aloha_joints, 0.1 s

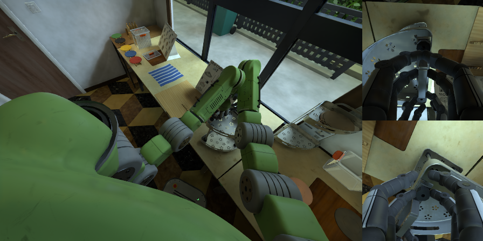R joints -17 47 22 38 128 137 -126, 652 -23 318, 0 0 -100, 3 -100 0, 14, tips 18 -14 146, 18 15 146, -18 19 146, -18 -19 146. L joints -20 5 79 29 121 147 23, 536 29 337, 0 0 -100, 47 88 0, 0, tips 18 5 144, 18 -6 143, -18 -12 147, -18 14 146. Torso joints 830. Base. Camera 97 31 902, 47 24 -85, 45 -89 0
[-0.357, 0.087, 1.375, 0.506, 2.107, 2.567, 0.397, 0.00, 0.018, 0.005, 0.144, 0.018, -0.006, 0.143, -0.018, -0.012, 0.147, -0.018, 0.014, 0.146, -0.296, 0.818, 0.387, 0.671, 2.239, 2.392, -2.207, 0.11, 0.018, -0.014, 0.146, 0.018, 0.015, 0.146, -0.018, 0.019, 0.146, -0.018, -0.019, 0.146, 0.830, 0.000, 0.000, 0.000]

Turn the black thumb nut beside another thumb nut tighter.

[-0.357, 0.086, 1.376, 0.507, 2.106, 2.567, 0.397, 0.00, 0.018, 0.001, 0.142, 0.018, 0.001, 0.140, -0.018, 0.005, 0.140, -0.018, -0.003, 0.139, -0.284, 0.808, 0.352, 0.744, 2.199, 2.447, -1.788, 0.00, 0.018, -0.003, 0.141, 0.018, -0.002, 0.139, -0.018, 0.000, 0.139, -0.018, 0.000, 0.139, 0.830, 0.000, 0.000, 0.000]
